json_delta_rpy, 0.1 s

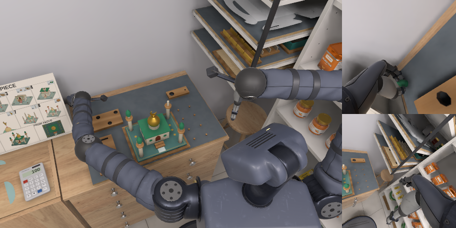R 330 0 444, 0 0 -100, 87 -50 0, 96, tips 15 -12 123, 21 106 124, 4 106 125, -13 107 122, -28 104 102. L 637 666 39, -6 28 -96, -93 -36 -5, 17, tips 15 -28 125, 24 -61 126, 6 -59 126, -10 -40 66, -22 -39 60. Base. Camera -198 250 1077, 61 -4 -79, -3 -100 2

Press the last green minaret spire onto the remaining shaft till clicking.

{"left": {"grip": 0.01, "thumb": {"thumb_x": 0.5, "thumb_y": -7.0, "thumb_z": -1.2}, "index": {"index_x": -0.3, "index_y": 4.6, "index_z": -0.8}, "middle": {"middle_x": 0.0, "middle_y": -1.0, "middle_z": -1.1}}}
